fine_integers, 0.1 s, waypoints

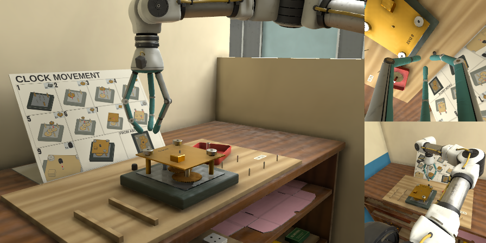R 675 -16 129, -1 0 -100, 99 11 -1, 30, tips 0 -21 199, 19 11 200, -18 11 200. Base. Camera 31 577 320, 65 -73 -20, -75 -67 0
67490,-1632,12879,-20894,-23413,77,2960,0,-2091,19918,1851,1077,19958,-1811,1116,19955,0,0,0

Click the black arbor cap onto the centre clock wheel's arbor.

69838,-328,11226,-15306,-27434,98,2855,0,-2054,19923,1799,1070,19974,-1777,1139,19929,4,-61,-5
